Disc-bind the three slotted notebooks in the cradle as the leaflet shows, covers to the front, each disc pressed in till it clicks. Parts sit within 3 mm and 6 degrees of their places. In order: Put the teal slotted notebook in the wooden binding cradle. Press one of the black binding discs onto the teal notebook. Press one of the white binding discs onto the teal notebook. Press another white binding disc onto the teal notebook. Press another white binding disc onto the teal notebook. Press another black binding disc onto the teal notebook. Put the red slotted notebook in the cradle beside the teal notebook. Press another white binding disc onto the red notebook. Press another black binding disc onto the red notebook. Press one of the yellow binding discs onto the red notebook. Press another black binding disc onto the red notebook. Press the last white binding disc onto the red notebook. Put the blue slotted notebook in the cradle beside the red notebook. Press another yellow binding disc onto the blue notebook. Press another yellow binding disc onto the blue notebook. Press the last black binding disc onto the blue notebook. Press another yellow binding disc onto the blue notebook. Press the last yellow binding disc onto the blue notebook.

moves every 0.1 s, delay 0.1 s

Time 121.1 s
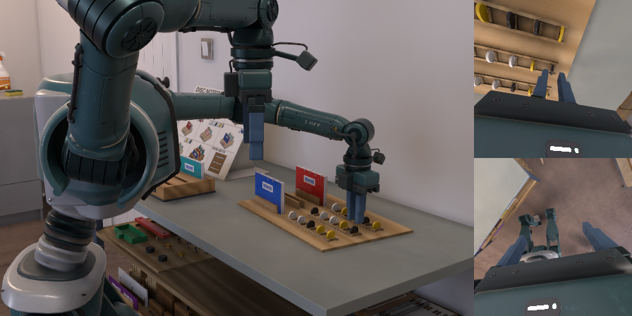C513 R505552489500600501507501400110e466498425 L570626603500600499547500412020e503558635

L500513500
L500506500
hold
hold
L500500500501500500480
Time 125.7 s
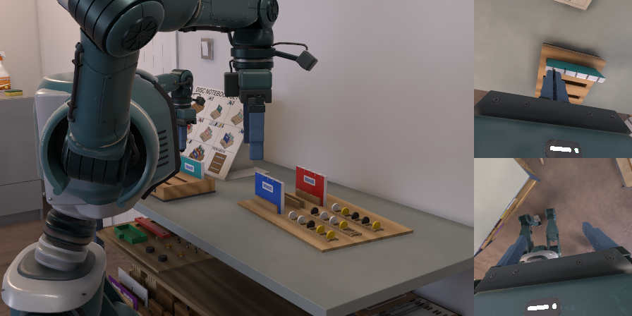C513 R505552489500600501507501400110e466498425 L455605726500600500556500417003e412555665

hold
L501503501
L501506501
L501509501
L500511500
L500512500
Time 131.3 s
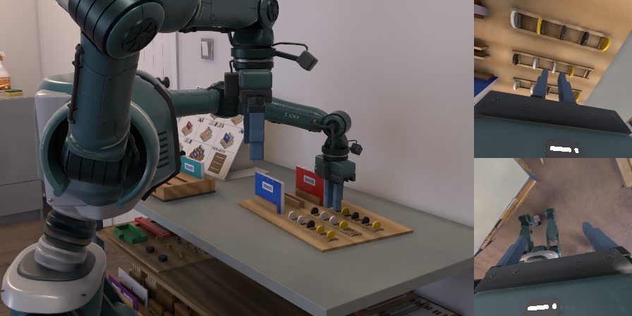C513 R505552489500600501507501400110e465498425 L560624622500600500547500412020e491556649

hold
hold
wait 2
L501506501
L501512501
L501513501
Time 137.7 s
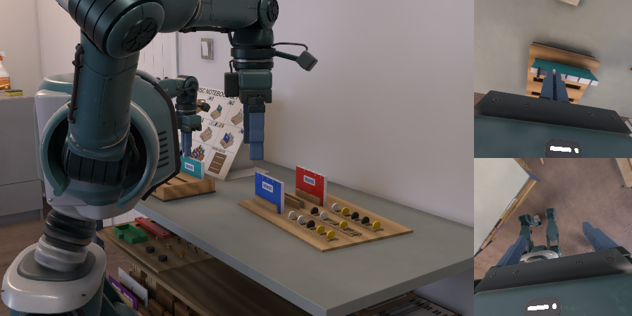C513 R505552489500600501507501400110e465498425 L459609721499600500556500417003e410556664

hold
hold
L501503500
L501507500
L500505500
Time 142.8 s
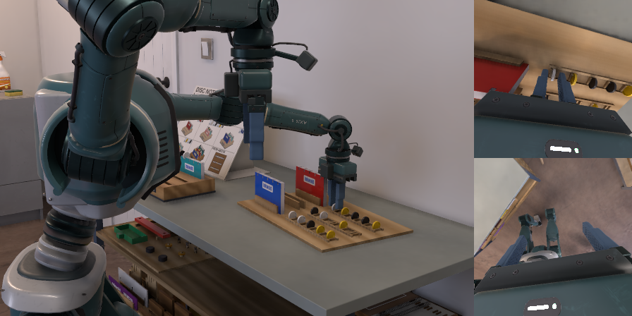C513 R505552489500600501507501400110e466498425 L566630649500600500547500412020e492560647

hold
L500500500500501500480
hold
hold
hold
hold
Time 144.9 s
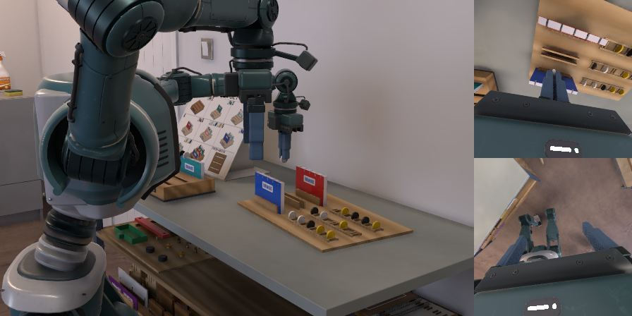C513 R505552489500600501507501400110e466498425 L525600675500600500551500414003e452550668

L455500529500498500500
L455501529
L455501528500499501500
L455500528
L456500529499499500500e467505495
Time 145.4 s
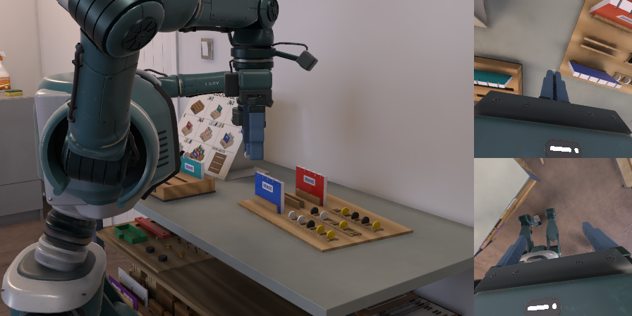C513 R505552489500600501507501400110e466498425 L502600690500600500553500415003e430552669

Re499501500 L455500529499498500500e469507495
L455501528e471506494
L455502528500499501500e473503493
L455503528500498501500e476502493
L456504528e479503493
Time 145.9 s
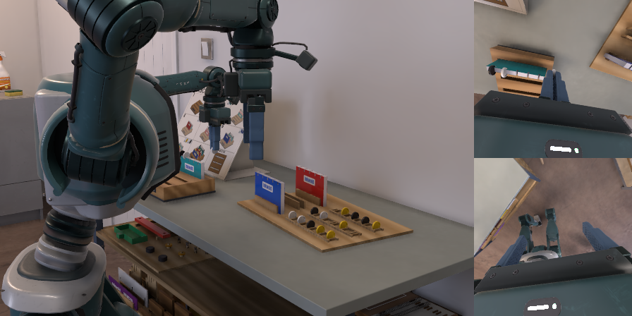C513 R505552489500600501507501400110e465498425 L475601707500600499556499417003e414554666

L459507526e483503494
L470511519501499500500
L482513512
L492508505
hold
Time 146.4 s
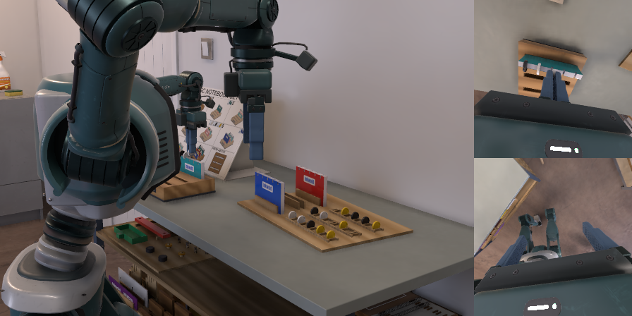C513 R505552489500600501507501400110e465498425 L463606715500600500556500417003e408555663

L500500500
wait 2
L500502500
L500505500
L500508500
L500510501
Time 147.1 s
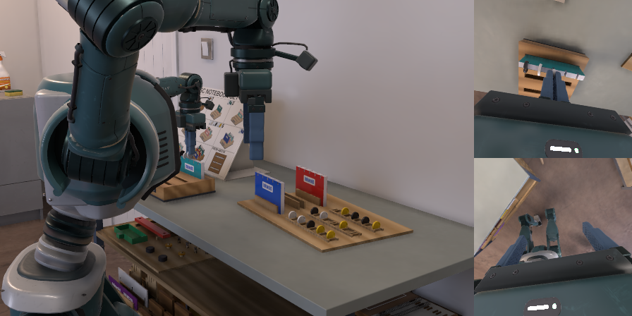C513 R505552489500600501507501400110e465498425 L463608715500600500556500417003e408555663

L500512500
L500512500
hold
L500509500
L500503500
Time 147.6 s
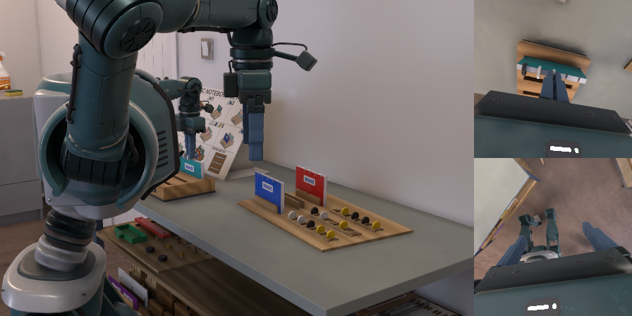C513 R505553488500600501507501400110e465498425 L463610715501600501557500418003e408555663

L500497500
L500496500
hold
hold
hold
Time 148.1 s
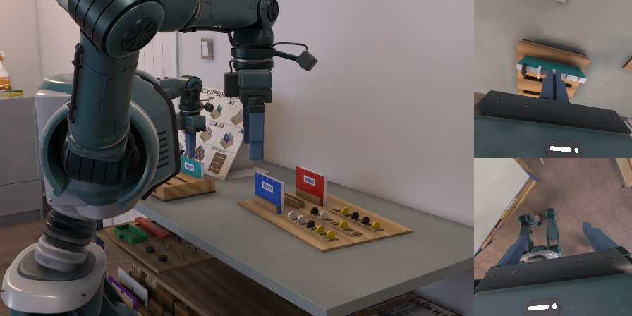C513 R505552489500600501507501400110e465498425 L463609715500600500556500417003e408555663

L500502500
L500503500
L500502500
hold
hold
L500501500500500500517
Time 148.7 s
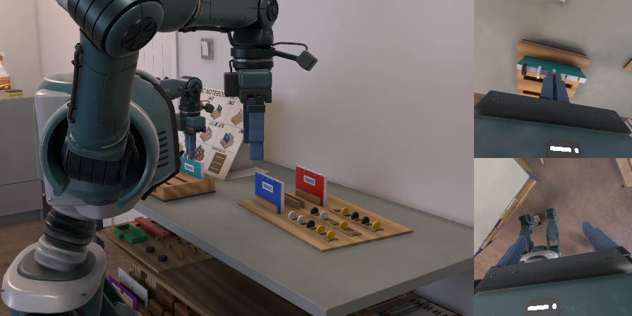C513 R505552489500600501507501400110e465498425 L463609715500600500556500417003e408555663

hold
L500501500
hold
L501495499e500502500
L502485498e502502501
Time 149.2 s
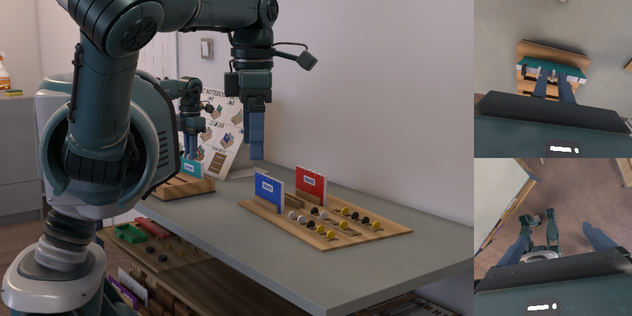C513 R505553489500600501507501400110e465498425 L463609715500600500556500417020e408555663

L509481492e502499501
L521485482500501500500e505499502
L531491473
L537495468500501500500
L539499465500501500500
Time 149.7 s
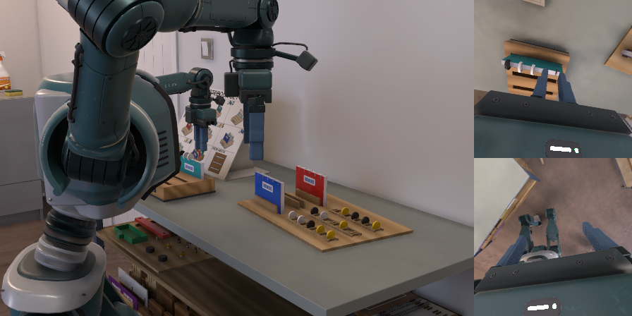C513 R505552489500600501507501400110e465498425 L476602704500600500555500417020e412555665

L540501465499502500500
L539501465
L539501465500501500500
L539501465
L539502465500501499500
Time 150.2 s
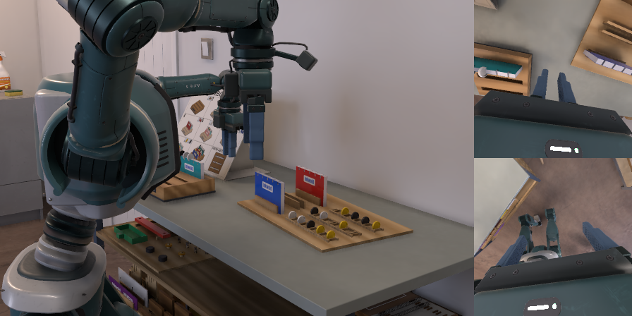C513 R505552489500600501507501400110e465498425 L497602684499600500553501415020e424553668

L539502465500502499500
L539503465
L539504466500501500500
L539504466500502500500
L539505465
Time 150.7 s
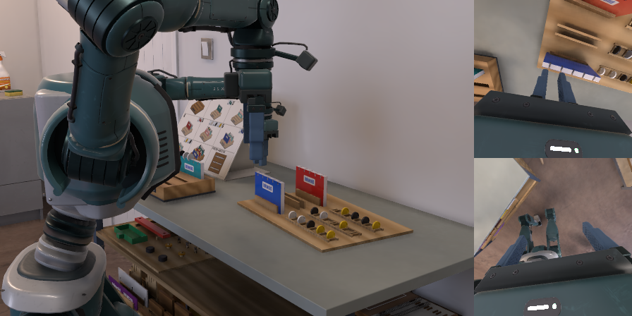C513 R505552489500600501507501400110e465498425 L519604664499600500551501414020e444551669

Re500500500 L538506465500501499500e540495494
L538507466500501499500
L538507466500501499500
L537511465500502500500
L537514466
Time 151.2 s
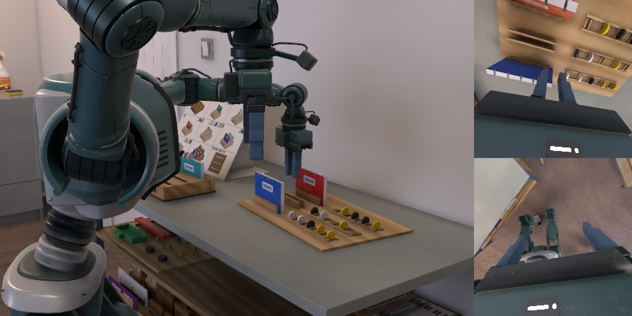C513 R505552489500600501507501400110e465498425 L542610643499600500548501413020e468550664

L536519468500501499500
L533524471500502499500
L525526478
L514526488
L505520496
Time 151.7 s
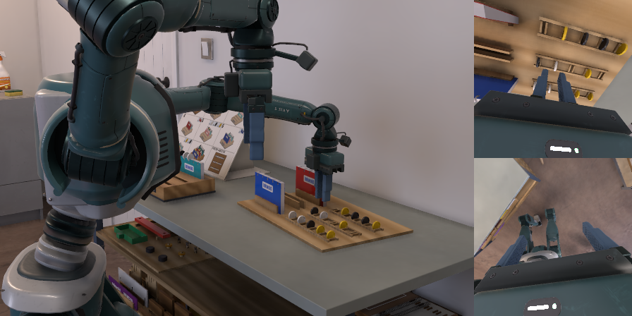C513 R505552489500600501507501400110e465498425 L555622631499600500547500412020e485555654

L501509499
hold
hold
hold
hold
L500506501
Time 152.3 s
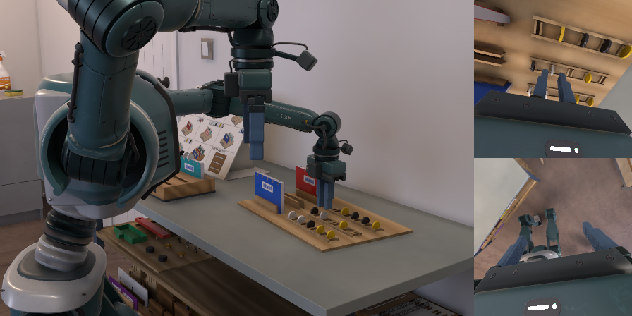C513 R505552489500600501507501400110e465498425 L555624631500600500547500412020e485556654

L499512501
L499513501
L499511500
L500507500
hold
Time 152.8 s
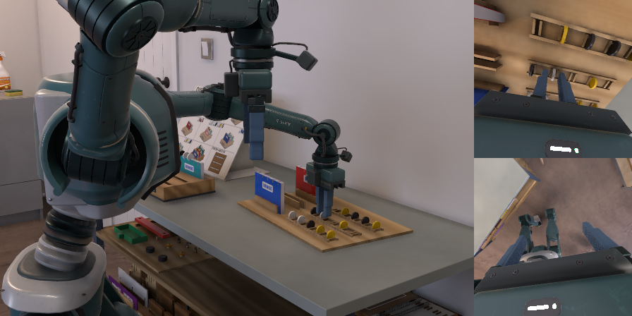C513 R505552489500600501507501400110e465498425 L555630631500600500547500412020e485558653

hold
hold
L500500500500500500480
hold
hold
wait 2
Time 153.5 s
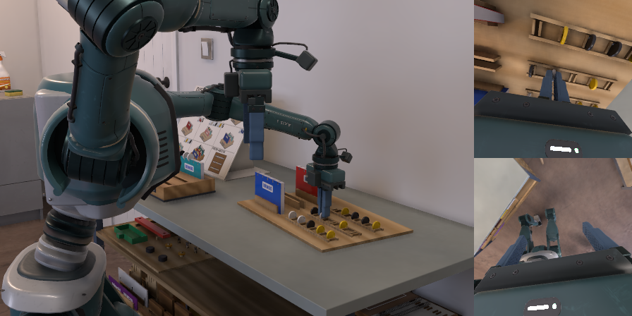C513 R505552489500600501507501400110e465498425 L555630631500600500547500412004e485558653

hold
L499493500
L498481501
L493470507500499500500e491484508
L483463515
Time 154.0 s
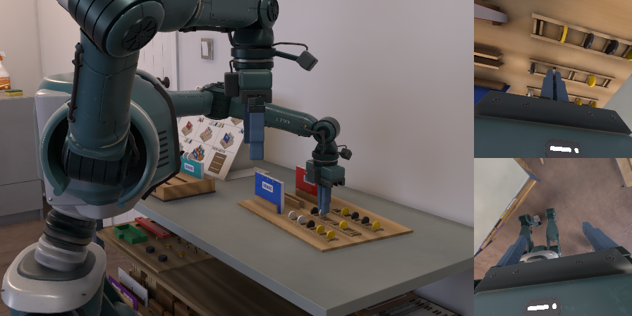C513 R505552489500600501507501400110e465498425 L554624632500600500547500412003e483554655

L474464523499498500500
L467471528
L464478532500499501500
L462483534500499501500
L461486535500498501500
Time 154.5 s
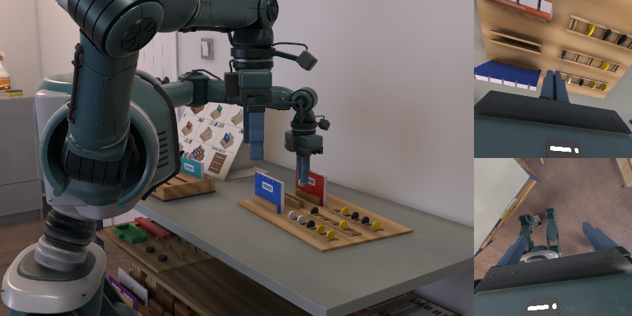C513 R505552489500600501507501400110e465498425 L538608647500600500549500413003e462550666

L460489535
L460491535500499501500
L460493535
L460494535500499500500
L460495536500498500500
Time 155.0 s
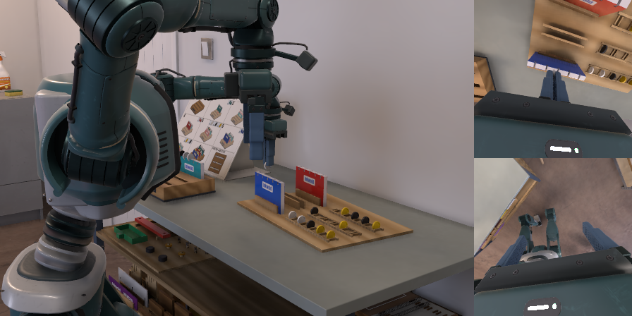C513 R505552489500600501507501400110e465498425 L514602668500600500551500414003e438552669

L459496536
L459497536500499501500
L459498535500498501500
L459499535e471507493
L459500536500499500500
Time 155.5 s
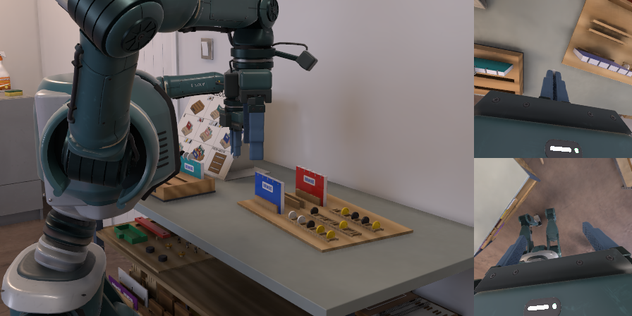C513 R505552489500600501507501400110e465498425 L493600686500600500554500416003e419554667

L460500536500499500500
L460502535500498501500
L460504534
L467509529
L478515519501499500500
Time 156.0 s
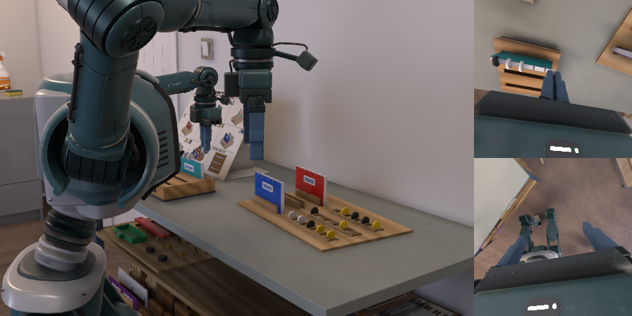C513 R505552489500600501507501400110e465498425 L471601705500600499556499417003e409555664

L489514509e497504499
hold
L500501501
hold
hold
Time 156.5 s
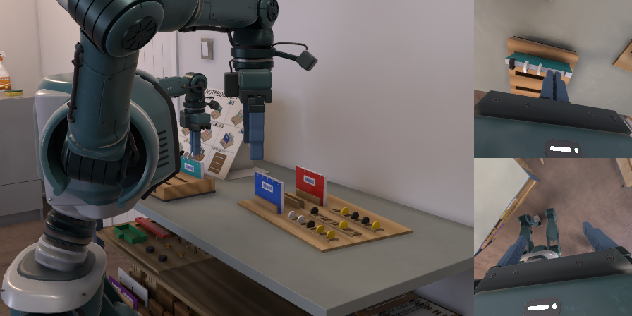C513 R505552489500600501507501400110e465498425 L467606709500600500556500417003e408556663

L500502500
L500505500
L499508500
L499510500
L500512500
L500512500
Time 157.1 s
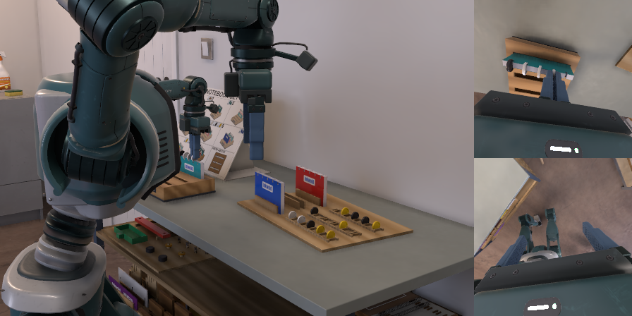C513 R505552489500600501507501400110e465498425 L467610709500600500556500417003e408556663

hold
L500509500
L500503500
L500497500
L500496500
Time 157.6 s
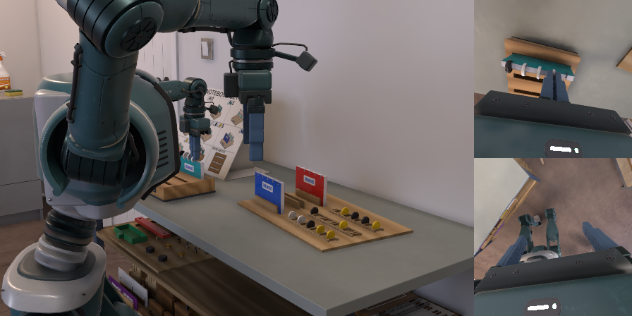C513 R505553489500600501507501400110e465498425 L467609709500600500556500417003e408556663

L500496499
hold
hold
L500502500
L500504500
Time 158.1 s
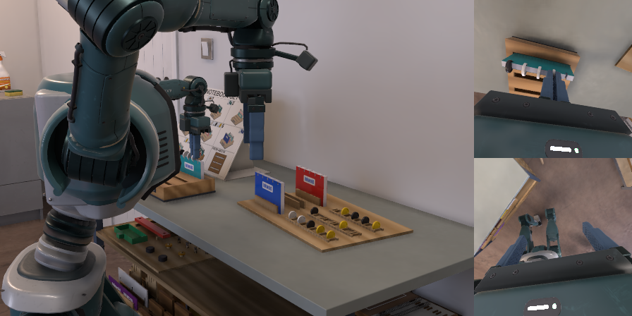C513 R505552489500600501507501400110e465498425 L467609709500600500556500417003e408556663

L500503500
hold
hold
L500501500500500500517
hold
hold
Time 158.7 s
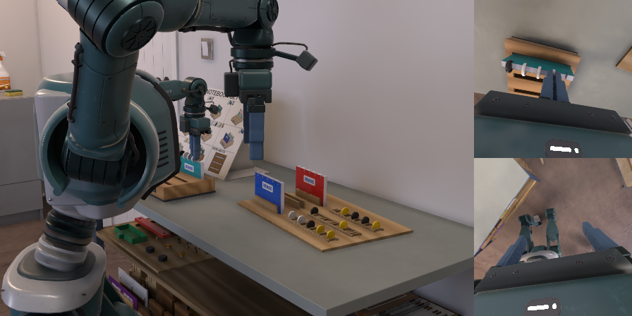C513 R505552489500600501507501400110e465498425 L467610709500600500556500417011e408556663

hold
L501494499
L503483498e501502500
L511478492
L524480482501501499500
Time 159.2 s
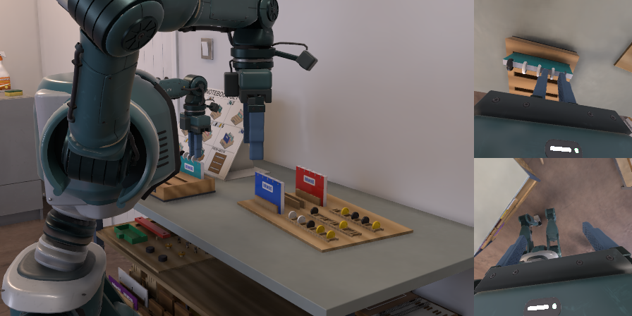C513 R505552489500600501507501400110e465498425 L468605708500600500557500418020e409556663

L534488474501501499500
L540496470501501498500
L543502468501501498500
L543505467501501498500
L543506466500502498500
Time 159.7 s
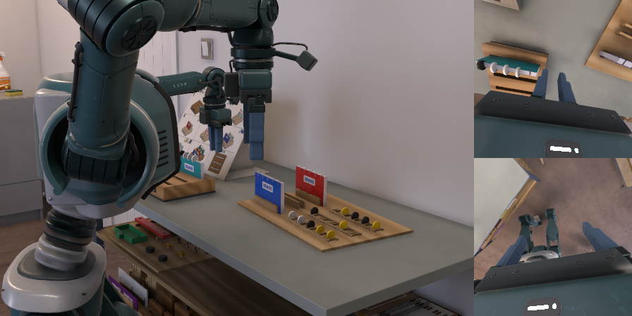C513 R505552489500600501507501400110e465498425 L490602691503600503555501416020e418554667

L543506467500502499500
L543506467501501498500
L543506467501501498500
L543505467501501498500
L543505467501501498500
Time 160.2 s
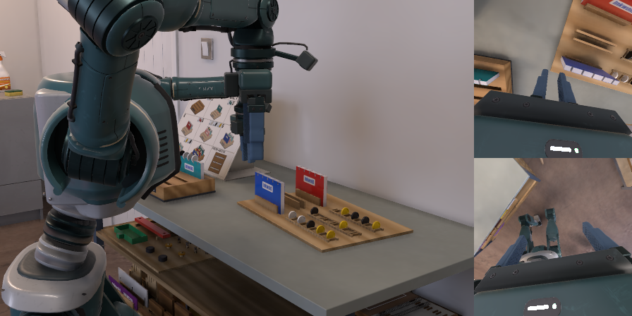C513 R505552489500600501507501400110e465498425 L512605674505600504553500415020e436552669

L543506467501501498500
L543506467501501498500
Re500501500 L543506467501501498500e542495493
L543505467501502498500
L543504467501501498500
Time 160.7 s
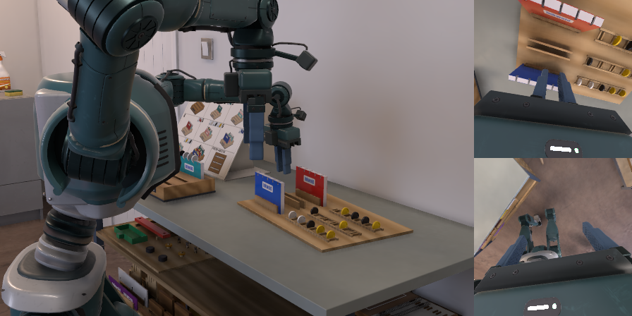C513 R505553489500600501507501400110e465498425 L536608656508600505551500414020e460550666

L542506467501501498500
L542506467501501498500
L543506467501501498500
L543506467501502497500
L542507467
